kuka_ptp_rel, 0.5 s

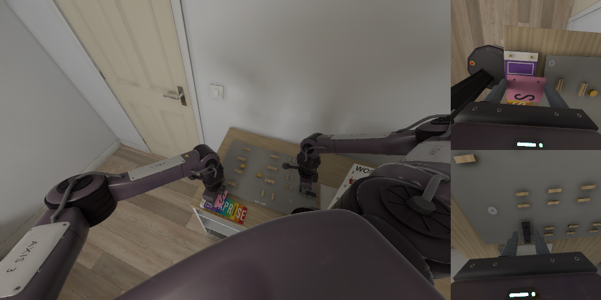R joints 81 87 -125 100 -61 -17 59, 237 -522 62, -22 -20 -96, 69 -72 0, 32. L joints 70 -5 -101 77 -74 -19 32, 375 -112 93, 3 -4 -100, 66 -75 5, 79. Torso joints 899. Base. Head -26 52. Camera 121 -38 754, 56 -27 -78, -44 -90 0

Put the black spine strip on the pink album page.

R: PTP_REL {A1 -0.75, A2 -0.67, A3 -0.71, A4 -0.51, A5 1.35, A6 -0.31, A7 -0.17}
L: PTP_REL {A1 1.97, A2 0.37, A3 -4.59, A4 -0.65, A5 2.33, A6 3.61, A7 1.23}
L: GRIP(68.8)
